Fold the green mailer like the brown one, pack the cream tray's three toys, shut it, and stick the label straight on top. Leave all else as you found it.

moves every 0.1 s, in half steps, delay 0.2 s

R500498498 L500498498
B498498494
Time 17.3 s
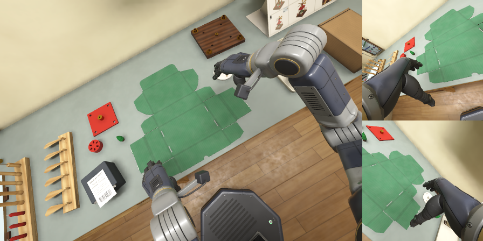C567 R515618322500600500432500573096t515488623i521606624m504606625r487607622l472604602e584619279 L461637253500600500568500427096t515512623i521394624m504394625r487393622l472396602e499641183

B492493480
R503498496 L503500496 B484486462
B477481449
B475480442
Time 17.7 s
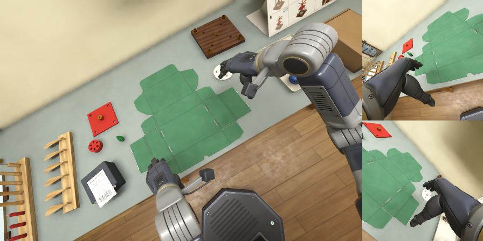C567 R527618322501600500436501577096t515488623i521606624m504606625r487607622l472604602e595619276 L469638257501600500564500423096t515512623i521394624m504394625r487393622l472396602e504641184

B476481444
B480483453
B486489469
B495496487
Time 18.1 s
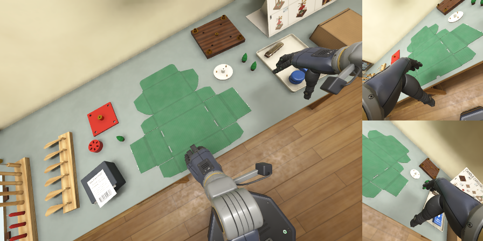C567 R567618319499600500450500587096t515488623i521606624m504606625r487607622l472604602e624619262 L499637264499600500550500413096t515512623i521394624m504394625r487393622l472396602e519641187

hold
hold
hold
hold
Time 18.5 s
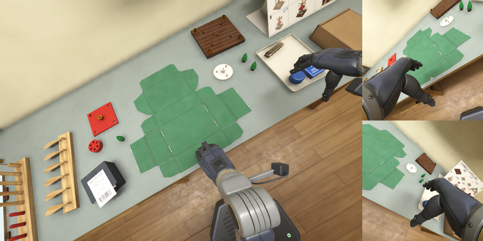C567 R570618318500600500452500588096t515488623i521606624m504606625r487607622l472604602e628619260 L501638265500600500548500412096t515512623i521394624m504394625r487393622l472396602e521641187

hold
hold
hold
hold
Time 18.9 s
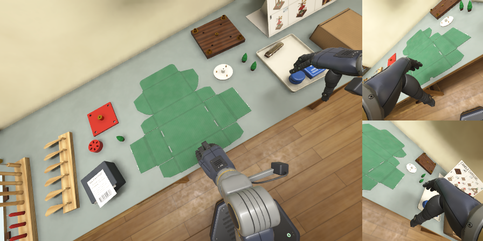C567 R571618318500600500452500588096t515488623i521606624m504606625r487607622l472604602e628619260 L502637265500600500548500412096t515512623i521394624m504394625r487393622l472396602e521641187

R498502498 L500502498
R501510496e500514500 L501512496e500512500
R503524496e500528500 L501526496e502528502
R500538498e500538500 L498538498e500538502
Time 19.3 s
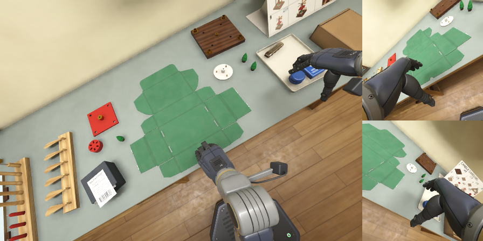C567 R571618318500600500452500588096t515488623i521606624m504606625r487607622l472604602e628619260 L502638265500600500548500412096t515512623i521394624m504394625r487393622l472396602e521641187

R498546498e499544496 L498546500e497542495
R498546498e499546496 L498546498e497542495
R499540496e500542500 L501540496e500540500
R501540496e500542500 L500540498e500542500
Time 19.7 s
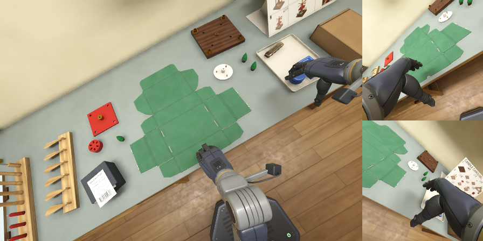C567 R571629318500600500452500588096t515488623i521606624m504606625r487607622l472604602e628630259 L502649265500600500548500412096t515512623i521394624m504394625r487393622l472396602e520651186

R500540498e500542500 L500540498e500540500
R498538498e500540502 L498538498e500540502
R498538498e500540502 L498540498e500540502
R498538498e500540500 L500540498e502540500
